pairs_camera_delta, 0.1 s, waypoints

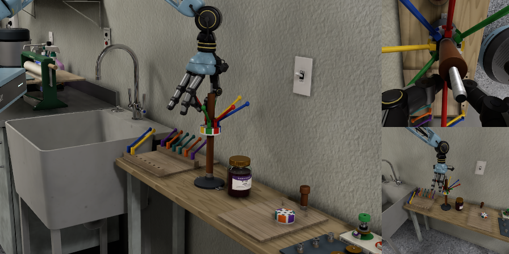R 39 -71 1673, -6 97 24, -82 9 -57, 2, tips 0 -14 175, 30 94 176, 0 12 177, -30 105 172. Camera 612, 1 -97 -25

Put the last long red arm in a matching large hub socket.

position x=+1 y=+6 z=-1 rotation rx=-0.1 ry=+0.0 rz=+0.1 grip=-2 thumb thumb_x=+0 thumb_y=+23 thumb_z=-12 index index_x=+0 index_y=+1 index_z=+0 middle middle_x=+0 middle_y=-37 middle_z=-22 ring ring_x=+0 ring_y=+2 ring_z=-2
